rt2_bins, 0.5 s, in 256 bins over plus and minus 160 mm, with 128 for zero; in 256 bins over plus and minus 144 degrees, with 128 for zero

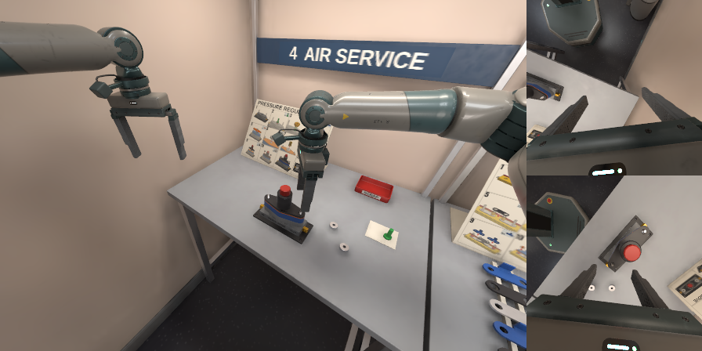R 575 -83 1002, -1 0 -100, 100 4 -1, 82. L 611 344 1112, 0 0 -100, 0 100 0, 128. Base. Camera 143 7 1403, 80 5 -60, 7 -100 0

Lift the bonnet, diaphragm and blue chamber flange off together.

0 143 157 147 128 128 105 91 128 128 128 128 128 128 0 128 128 128
